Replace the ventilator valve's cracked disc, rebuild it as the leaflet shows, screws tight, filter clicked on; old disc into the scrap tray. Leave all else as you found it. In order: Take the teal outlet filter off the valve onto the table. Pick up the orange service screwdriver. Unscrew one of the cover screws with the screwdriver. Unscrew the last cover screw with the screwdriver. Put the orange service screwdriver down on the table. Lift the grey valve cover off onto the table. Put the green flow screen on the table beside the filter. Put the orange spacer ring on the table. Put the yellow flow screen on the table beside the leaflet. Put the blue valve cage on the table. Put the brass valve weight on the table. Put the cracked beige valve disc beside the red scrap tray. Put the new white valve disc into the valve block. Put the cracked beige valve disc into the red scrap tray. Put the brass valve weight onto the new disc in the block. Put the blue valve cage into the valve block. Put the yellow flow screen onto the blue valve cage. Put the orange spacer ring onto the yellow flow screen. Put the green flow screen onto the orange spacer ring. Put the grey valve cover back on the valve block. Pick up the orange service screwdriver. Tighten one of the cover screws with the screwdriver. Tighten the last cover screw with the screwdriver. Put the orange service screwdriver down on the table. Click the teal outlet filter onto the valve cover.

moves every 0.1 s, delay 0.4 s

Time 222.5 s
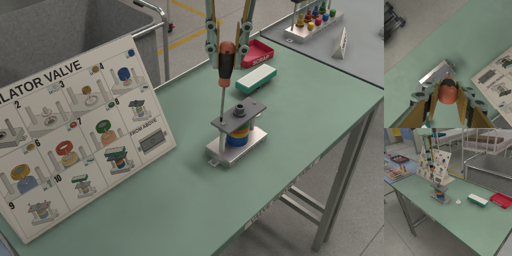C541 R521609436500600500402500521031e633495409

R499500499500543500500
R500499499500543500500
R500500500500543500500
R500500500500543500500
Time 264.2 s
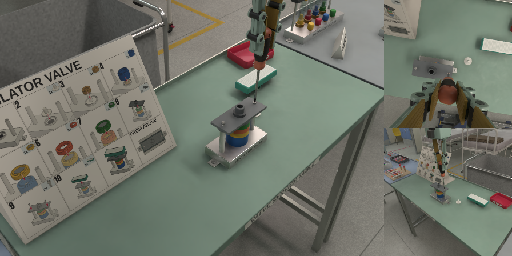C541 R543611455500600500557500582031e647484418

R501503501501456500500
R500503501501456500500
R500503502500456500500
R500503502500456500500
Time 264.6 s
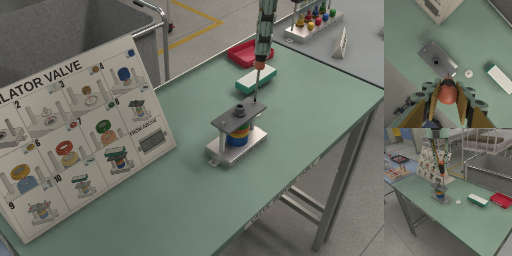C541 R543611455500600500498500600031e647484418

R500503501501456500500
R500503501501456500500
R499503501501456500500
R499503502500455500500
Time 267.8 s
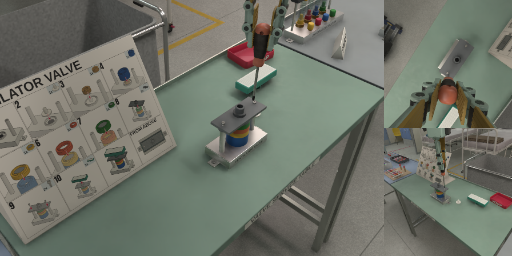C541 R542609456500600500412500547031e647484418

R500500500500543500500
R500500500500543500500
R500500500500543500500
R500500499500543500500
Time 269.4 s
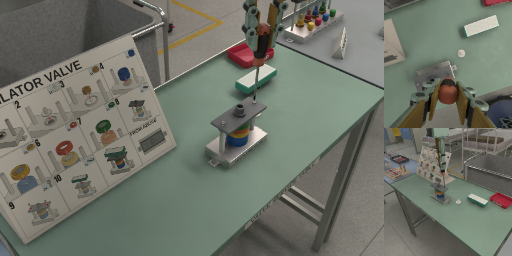C541 R542609455500600500599500516031e646484418

R500500500500542500500
R500501500500535500500
R500505500500519500500
R500508500500498500500
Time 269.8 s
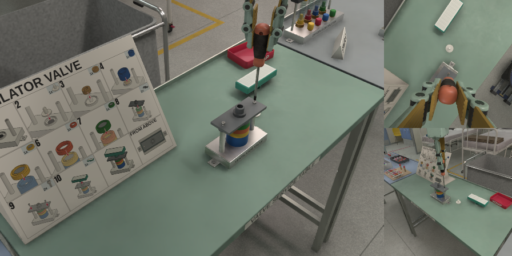C541 R542610455500600500590500456031e646484418

R500505499500476500500
R500503499500462500500
R500503499500457500500
R500503499500457500500
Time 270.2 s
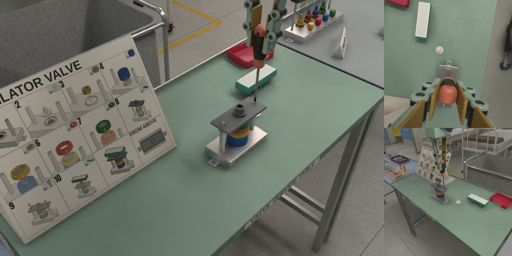C541 R542611455500600500573500432031e646485418

R500503499500456500500
R500503499500456500500
R500503500500456500500
R501503500500456500500
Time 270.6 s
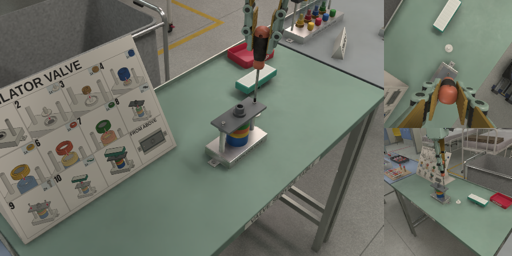C541 R542611455500600500598500482031e646484418

R501503500500456500500
R501503500500456500500
R501503500500456500500
R501503500500456500500
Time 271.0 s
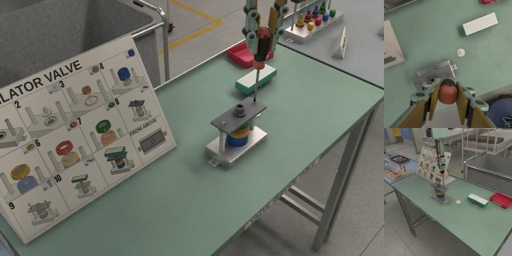C541 R542611455500600500591500542031e647484418

R500503500500456499500
R500503501500456499500
R501503501500455500500
R501503501500455500500
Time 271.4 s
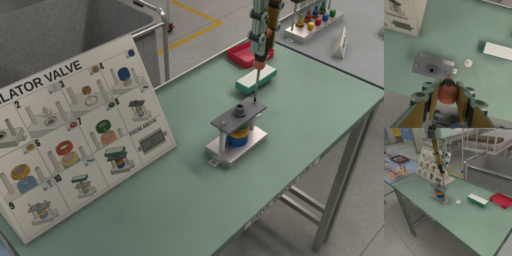C541 R543611455499600500549500587031e647483418

R500503501500456500500
R500503501500456499500
R501503501500456500500
R500503501500456500500
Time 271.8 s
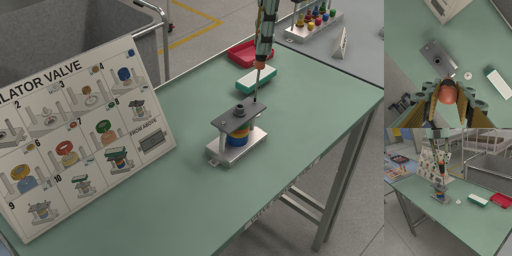C541 R543611455499600500489500599031e647483418

R500503501500456500500
R499503501501456500500
R500503501501456500500
R499503501501456500500
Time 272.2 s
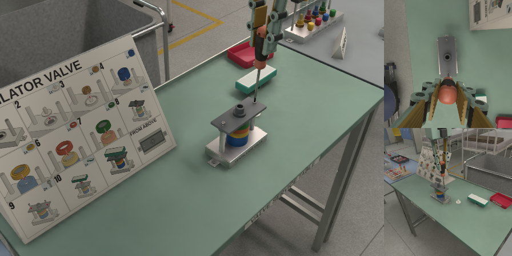C541 R543611455499600500433500574031e647484418

R499503501500456500500
R499503501500456500500
R499503501501456500500
R499503500501456500500
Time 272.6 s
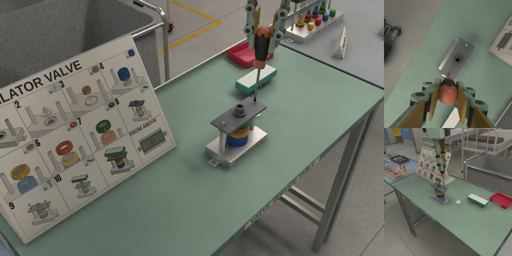C541 R543611456500600500402500522031e647484418

R499503500501456500500
R498503501500455500500
R498503501500461500500
R499503501500477500500
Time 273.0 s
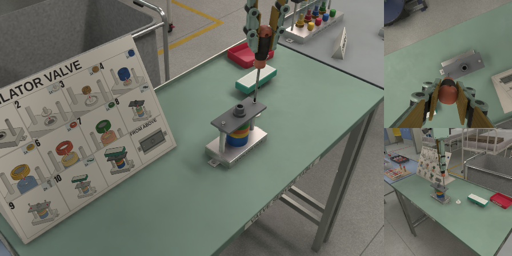C541 R543611456500600500408500461031e647484419

hold
R500503500501498500500
hold
hold
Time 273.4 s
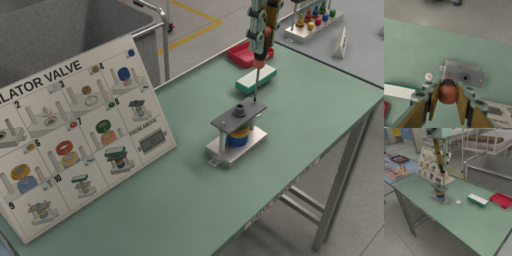C541 R542611456500600499439500421031e646485419

R500499500
R500495500500503501500
R500494500500517500500
R500496500501533500500
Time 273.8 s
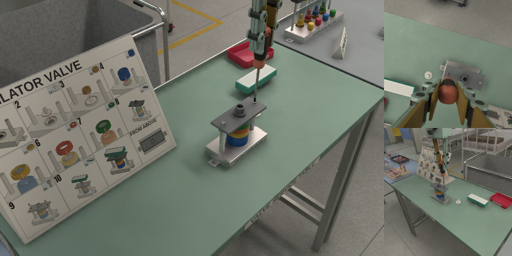C541 R542611456500600500440500420031e646485419

R500500500501541499500
R500500500500543500500
R500499500500543500500
R500499499500543500500
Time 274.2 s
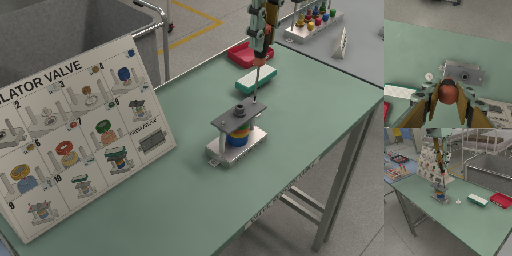C541 R542609456500600500423500436031e647484419

R500500499500543500500
R500500500500543500500
R500500500500543500500
R500500500500543500500
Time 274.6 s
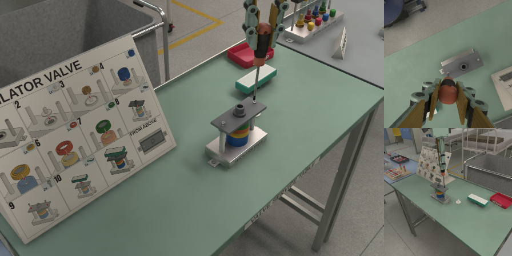C541 R542609456500600500400500493031e647484418

R500500500500543500500
R500500500500543500500
R500499499500543500500
R500500499500543500500
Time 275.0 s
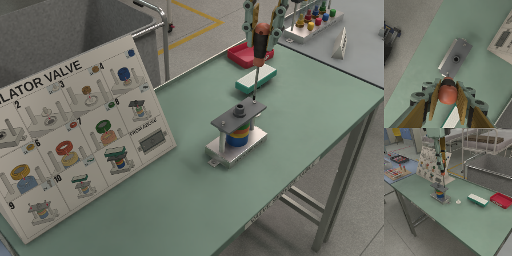C541 R542609456500600500415500553031e647484418

R500500500500543500500
R499500500500543500500
R500499500500543500500
R500499500500543500500
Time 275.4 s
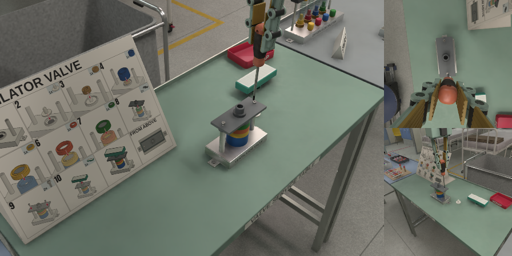C541 R542609455500600500462500592031e647484418

R500500500500543500500
R500500500500543500500
R500500499500543500500
R500500499500543500500
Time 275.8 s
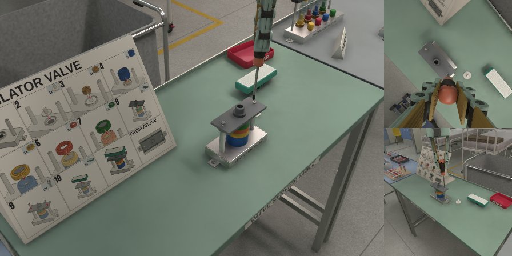C541 R542609456500600500523500597031e646484418

R499500500500543500500
R500500500500543500500
R500499500500543500500
R500499500500543501500
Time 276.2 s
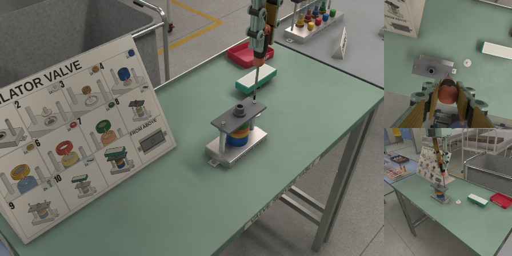C541 R542609455500600500575500566031e646484418

R500500500500543500500
R500500500500543500500
R499500500500543500500
R500500499500543500500
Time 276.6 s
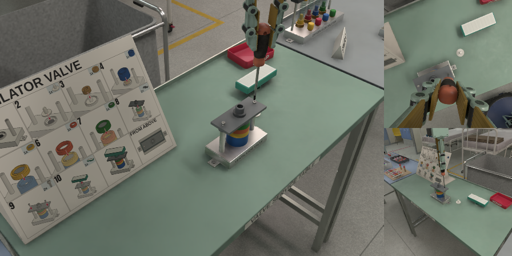C541 R542609455500600500599500510031e646484418

R500500499500542500500
R500503500500530500500
R500507500500512500500
R500507500500488500500
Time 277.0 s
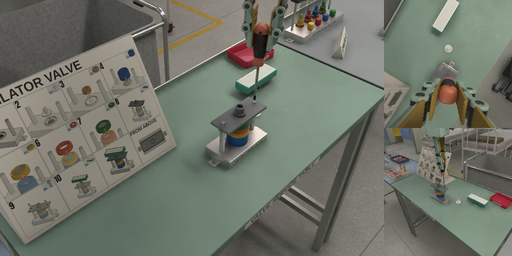C541 R542609455500600500587500451031e646484418

R500503499500469500500
R500503499500459500500
R500503499500456500500
R501503499500456500500
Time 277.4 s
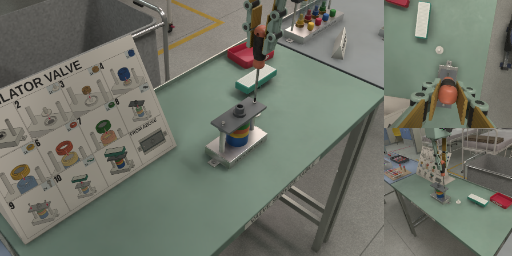C541 R542611455500600500575500434031e646485418

R501503500500456500500
R501503500500456500500
R500503500500456500500
R500503500500456500500
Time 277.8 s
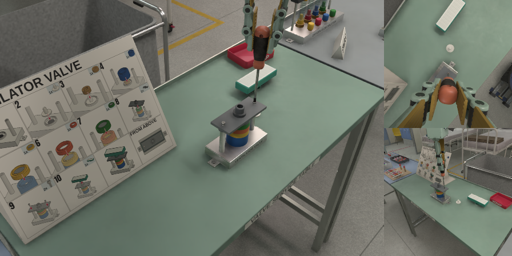C541 R542611455500600500599500488031e646484418

R500503500500456500500
R500503500500456500500
R501503500500456500500
R501503500500456500500
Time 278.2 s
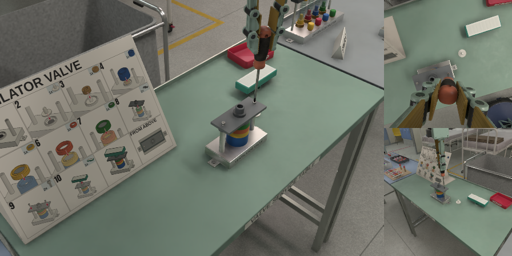C541 R543611455500600500588500548031e647484418

R500503500500456500500
R500503500500456500500
R500503500500455500500
R500503501500455500500
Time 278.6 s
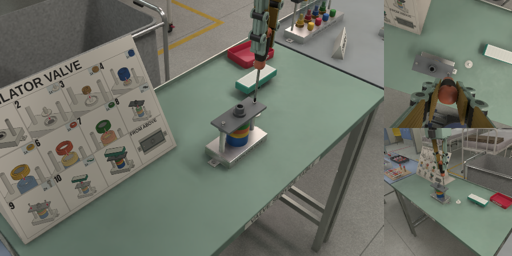C541 R543611455500600500544500590031e647484418

R500503501500456500500
R500503501500457500500
R500503501500456500500
R500503501500455500500
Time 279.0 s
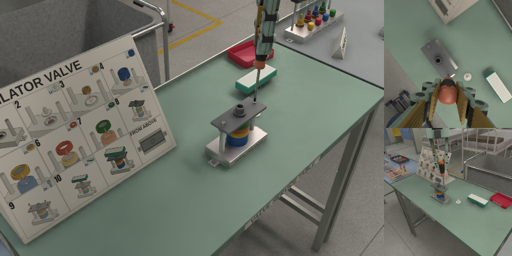C541 R543611455500600500482500598031e647484418

R500503501500455500500
R499503501500456500500
R499503501500456500500
R499503501500456500500
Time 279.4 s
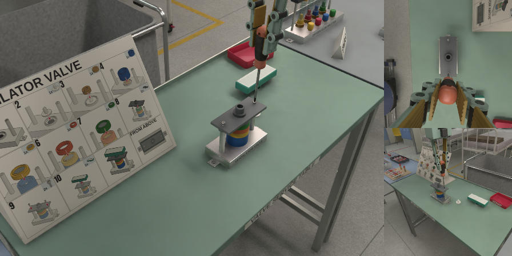C541 R543611455500600500428500570031e647484418

R499503500501456500500
R499503500501456500500
R499503500500456500500
R499503501500456500500
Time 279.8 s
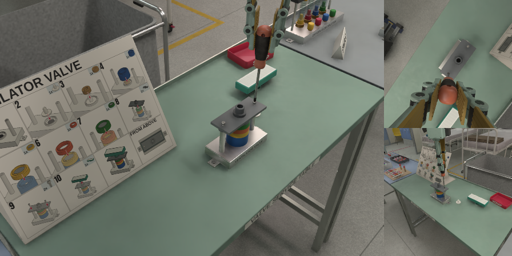C541 R543611456500600500401500515031e647484419

R499503501500456500500
R499503500500456500500
R498503500500467499500
R499503500500483500500
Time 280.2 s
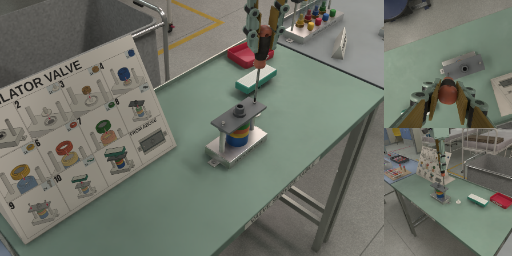C541 R543611456500600500411500455031e647484419

hold
hold
R499502501
R499499500
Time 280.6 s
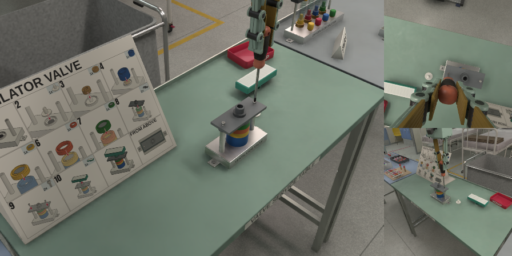C541 R542611456500600500439500421031e646485419

R500495500500502500500
R500494500501517500500
R500496500500533500500
R500500499500542500500
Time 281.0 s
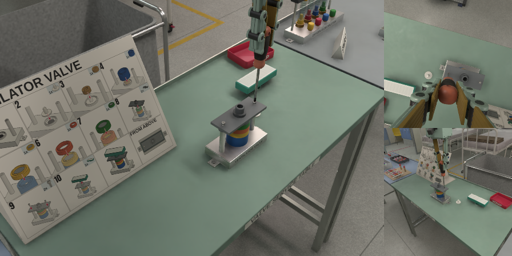C541 R542611456500600500439500420031e646485419

R500500500500543500500
R500499500500543500500
R500499500500542500500
R500500500500542500500
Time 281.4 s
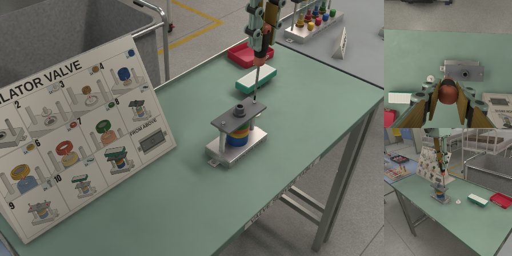C541 R542609456500600500414500449031e647484418

R500500499500543500500
R500500499500543500500
R500500500500543500500
R500500500500543500500
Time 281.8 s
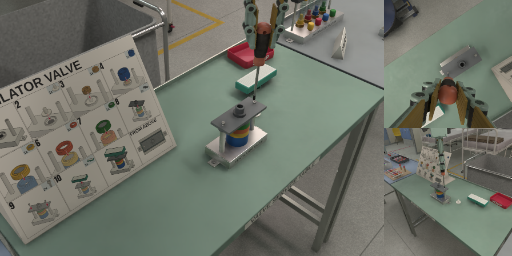C541 R542609456500600500400500508031e647484418

R500500500500543500500
R500500500500543500500
R500499500500543500500
R499500500500543500500
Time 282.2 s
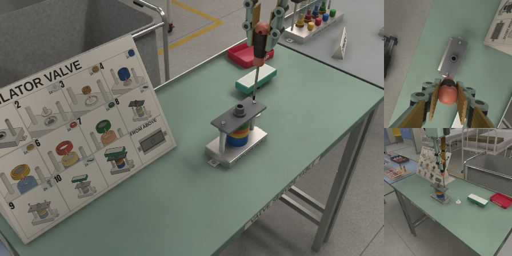C541 R542609456500600500424500565031e647484418

R500500499500543500500
R500500499500543500500
R500499500500544500500
R500499500500543500500
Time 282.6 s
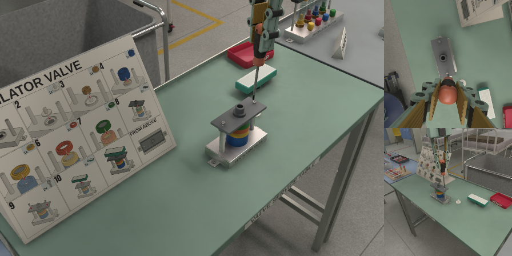C541 R542609456500600500476500597031e647484418

R500500500500543500500
R500500500500543500500
R500500500500543500500
R500500500500543500500
